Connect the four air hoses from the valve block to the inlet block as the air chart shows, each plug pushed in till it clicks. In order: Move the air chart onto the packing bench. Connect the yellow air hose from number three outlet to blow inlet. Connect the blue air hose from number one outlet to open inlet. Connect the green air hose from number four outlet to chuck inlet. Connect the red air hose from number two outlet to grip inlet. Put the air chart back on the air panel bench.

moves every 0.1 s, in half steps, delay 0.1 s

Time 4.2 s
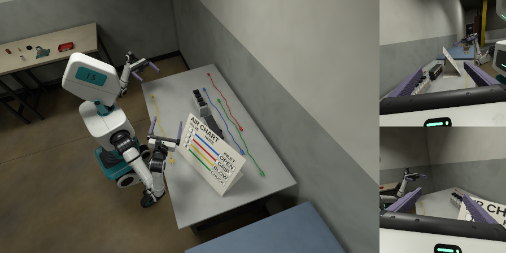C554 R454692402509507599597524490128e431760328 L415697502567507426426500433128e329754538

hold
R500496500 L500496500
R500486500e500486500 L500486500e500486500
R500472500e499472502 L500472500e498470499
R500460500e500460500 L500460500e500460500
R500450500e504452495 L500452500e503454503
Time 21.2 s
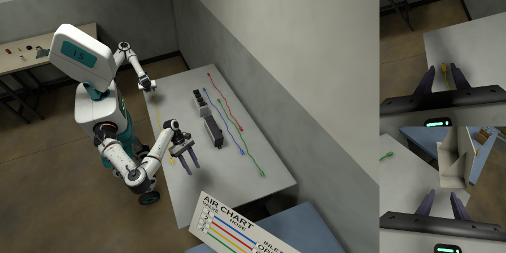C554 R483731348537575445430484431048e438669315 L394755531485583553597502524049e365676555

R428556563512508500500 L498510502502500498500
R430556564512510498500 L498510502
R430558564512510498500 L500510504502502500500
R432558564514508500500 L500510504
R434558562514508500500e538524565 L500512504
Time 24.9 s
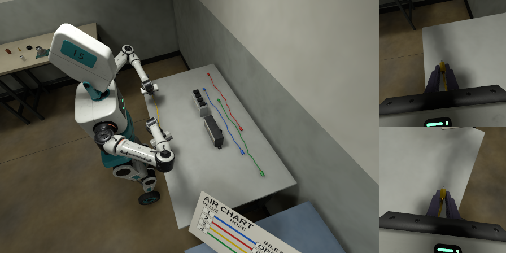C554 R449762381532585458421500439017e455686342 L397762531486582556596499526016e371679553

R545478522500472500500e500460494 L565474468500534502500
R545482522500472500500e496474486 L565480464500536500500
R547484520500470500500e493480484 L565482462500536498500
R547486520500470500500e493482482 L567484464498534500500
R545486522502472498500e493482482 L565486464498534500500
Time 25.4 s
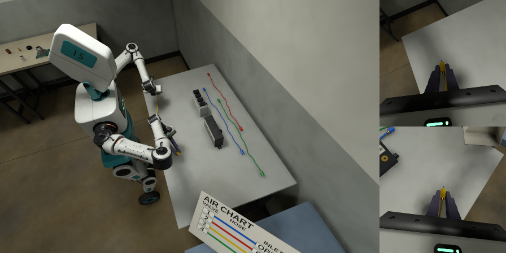C554 R462757387542585468440499420017e454678339 L415755522504581558600500493016e383674546

R545490522502472498500e491488482 L565488462500536498500
R545494522500470500500e491492480 L565494462500536498500
R545494522500470500500 L567492464500534500500
R543494522502470500500 L565494462500534500500
R543496522502470500500 L563498460498536500500
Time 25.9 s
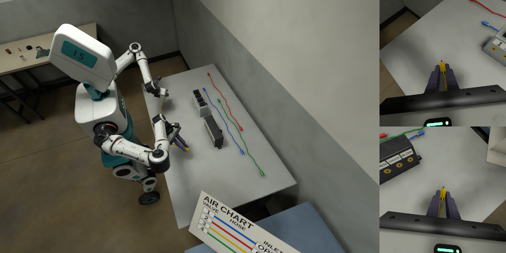C554 R475754393550585481465500406017e452676334 L433752512522581554592501461016e392671540

R545494522500470498500 L563496460498536500500
R543496522500470498500 L565496462500536498500
R543498522500472500500 L563498462500536498500
R543500522502472500500 L563500460498534500500e515494485
R543500522502470500500 L563504460498534500500e515496485
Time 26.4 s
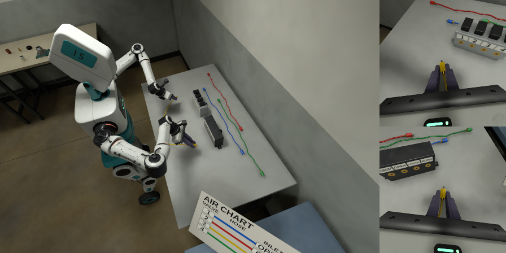C554 R487753399553585496493500400017e450675329 L451752500539581543573501432016e396670535

R541502521500470500500 L563506460500536498500e512500486
R541504523500470498500 L561508460500536498500e512502486
R543506522502470498500 L563510460498536500500
R541510519502472500500 L561512460498534500500
R539516519500476500500 L557518466498530498500
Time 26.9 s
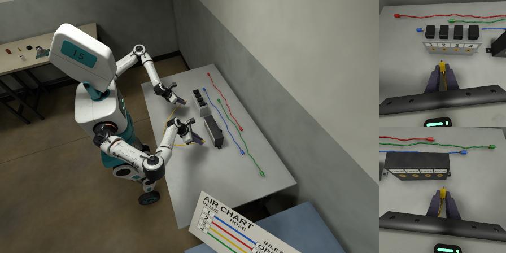C554 R499754405552584512521500402017e448676327 L469754489551582527547501412016e400671531

R537522519500480500500 L551524478500524498500
R531534515 L542534493500514500500
R528538511500496500500 L532538503
R516524507 L516526505
L504508502
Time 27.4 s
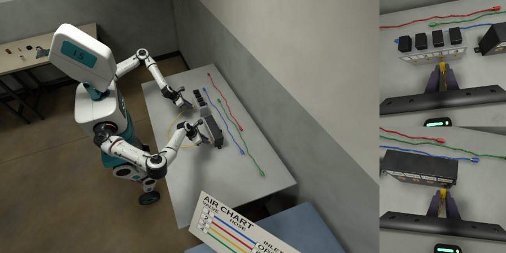C554 R508762409550585518533500406017e451679331 L481762486554582520533501406016e403677528

hold
hold
hold
R508500502 L508500502
R514498504 L518498505498500500500
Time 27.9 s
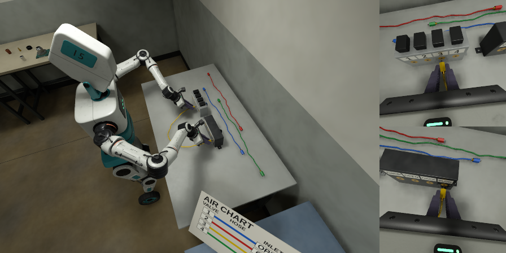C554 R509763409550585518533500406017e451680331 L481762486555581520533500406016e403677528

R516498507 L520500505
R520498507 L520498507e504496494
R526498509 L524498509e506492490
R528498509502500496500 L528500511e504498494
R526498509 L526500509e502504498
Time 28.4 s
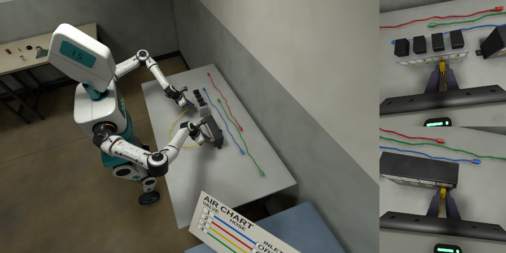C554 R511763410549586517533500406017e452680334 L484762487553583519533500406016e404677527

hold
R508498502 L508498502
R500498500 L500498500
R498498500 L498498500
L498498500
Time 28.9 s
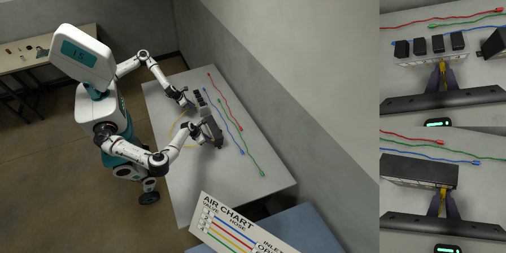C554 R512763410550585518533500406017e452680333 L485762487554582519533500406016e404677527

hold
hold
R502496500 L502498500
R504498502500500500513 L504498500500500500513
hold
hold
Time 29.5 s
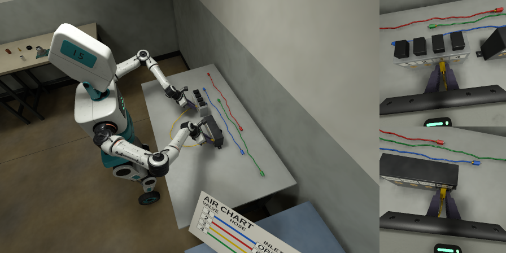C554 R512763410550585518533500406017e452680333 L485762487554582519533500406016e404677527

hold
hold
hold
R498496498 L496498500
R488476496 L486478498
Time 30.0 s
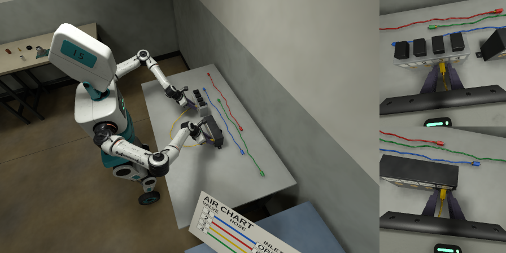C554 R512762411550585518533500406030e452680333 L485762487554582519533500406029e404677527

R478454491 L476456493
R472444491e487474480 L472446491
R474450491e487470482 L474450491
R484472493e492486490 L484470495
hold
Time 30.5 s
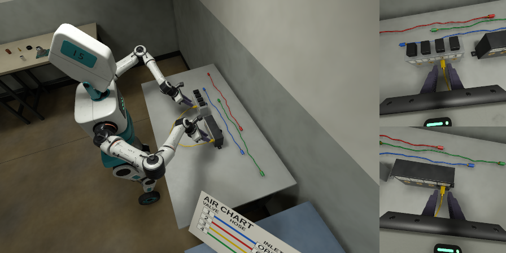C554 R506750408551584518533500406030e448674328 L479750485555582519533499406029e401670530

R500502500
hold
R500498500500502500506 L500498500500498500506
R498494496498508498500 L502492504500490500500
R496488494496516496513 L504486508500480502513
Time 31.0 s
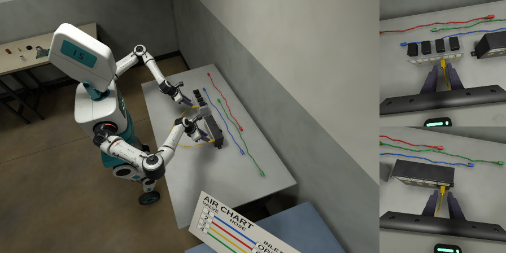C554 R506749408551584516530500405030e449674328 L479749486554582521536500407033e401669529

R494482490496522494500 L506480510498472502500
R492480488494524492506 L504478512498470502506
R492480488494524492500 L504478514498468500500e515486475
R492480490494524494500 L505478514498466500500
R490482490494524494500 L505480514498468502500
